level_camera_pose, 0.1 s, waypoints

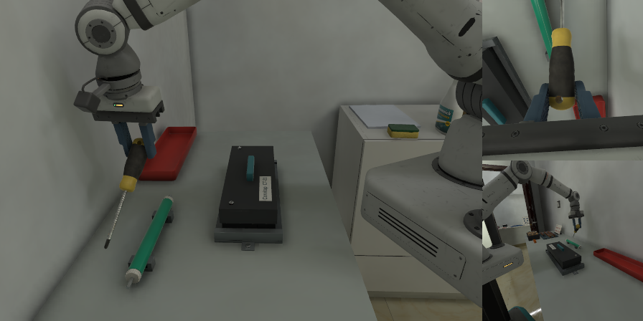R -193 255 596, 4 98 20, -98 0 19, 33. Base. Camera 422, -1 43 90, 100 2 0
R452564399504598520402500519033 B500500500

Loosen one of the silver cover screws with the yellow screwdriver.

R457556394509588546402500519000
